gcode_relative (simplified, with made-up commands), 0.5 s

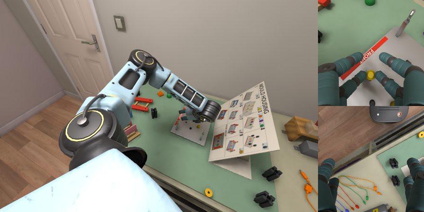R 358 -202 300, 0 0 -100, 0 100 0, 112, tips 19 -66 131, 19 66 131, -19 66 131, -19 -66 131. L 484 365 83, 19 62 -76, 96 -28 1, 24, tips 19 20 131, 19 -20 131, -19 -15 132, -19 14 132. Base. Head 56 45. Camera 99 67 609, 40 59 -71, 83 -56 0

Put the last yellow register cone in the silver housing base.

T2 G91 G1 X-1.6 Y-4.9 Z-4.9 A0.0 B0.1 C0.4 S24.5
